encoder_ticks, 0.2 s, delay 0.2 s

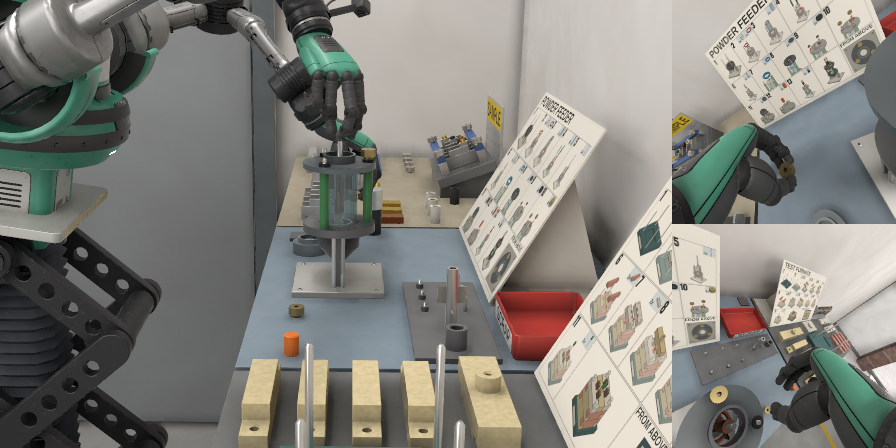R joints 128 17 -104 102 93 -107 136, 457 -44 257, -2 1 -100, 52 -86 -2, 23, tips 15 28 124, 24 66 125, 7 66 125, -10 40 66, -21 39 59. L joints 121 57 -125 127 50 -68 93, 484 192 107, 0 2 -100, -98 -21 -1, 13, tips 15 -32 124, 23 -60 125, 6 -61 125, -10 -42 56, -22 -41 51. Torso joints 224. Base. Camera 455 -1383 475, 0 97 -26, 100 0 1
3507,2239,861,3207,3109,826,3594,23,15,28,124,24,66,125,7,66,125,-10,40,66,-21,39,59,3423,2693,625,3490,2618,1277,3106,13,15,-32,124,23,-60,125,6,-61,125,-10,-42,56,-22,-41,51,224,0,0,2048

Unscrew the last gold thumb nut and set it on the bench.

3458,2048,851,2899,3150,765,3648,23,15,27,125,24,66,126,6,66,125,-10,40,66,-21,39,59,3275,2744,642,3443,2487,1425,2989,0,17,-52,117,22,-50,122,5,-51,121,-10,-42,57,-21,-41,51,223,0,0,2048
